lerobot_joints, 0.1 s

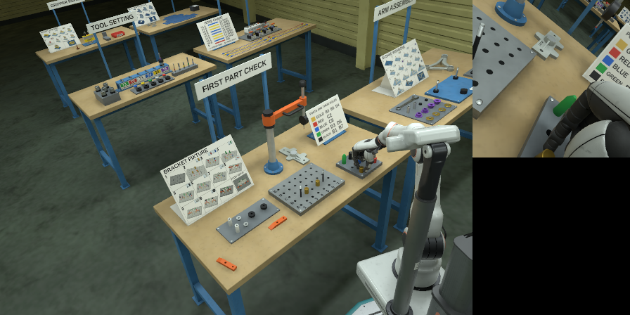R joints 21 12 108 31 44 -85, 633 -101 47, 1 0 -100, 92 39 1, 7, tips 22 45 177, 22 86 178, 9 62 106, -14 57 94, -31 55 85. Torso joints 406. Base. Camera -630 732 1211, 81 -13 -57, -25 -96 -14
{"j1.pos": 20.7, "j2.pos": 12.3, "j3.pos": 108.3, "j4.pos": 30.8, "j5.pos": 44.4, "j6.pos": -84.6, "grip.pos": 5, "thumb_x.pos": 21.5, "thumb_y.pos": 45.1, "thumb_z.pos": 176.7, "index_x.pos": 22.3, "index_y.pos": 85.8, "index_z.pos": 178.3, "middle_x.pos": 9.1, "middle_y.pos": 61.9, "middle_z.pos": 105.7, "ring_x.pos": -13.8, "ring_y.pos": 57.1, "ring_z.pos": 93.8, "little_x.pos": -30.5, "little_y.pos": 55.2, "little_z.pos": 84.7, "t1.pos": 405.8, "forward.pos": 0.0, "left.pos": 0.0, "turn_left.pos": 0.0}

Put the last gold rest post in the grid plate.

{"j1.pos": 20.7, "j2.pos": 11.7, "j3.pos": 107.7, "j4.pos": 29.5, "j5.pos": 45.5, "j6.pos": -83.6, "grip.pos": 0, "thumb_x.pos": 22.0, "thumb_y.pos": 54.9, "thumb_z.pos": 173.7, "index_x.pos": 23.8, "index_y.pos": 72.1, "index_z.pos": 174.5, "middle_x.pos": 9.1, "middle_y.pos": 61.4, "middle_z.pos": 102.1, "ring_x.pos": -13.8, "ring_y.pos": 57.1, "ring_z.pos": 90.8, "little_x.pos": -29.5, "little_y.pos": 55.7, "little_z.pos": 81.7, "t1.pos": 405.9, "forward.pos": 0.0, "left.pos": 0.0, "turn_left.pos": 0.0}
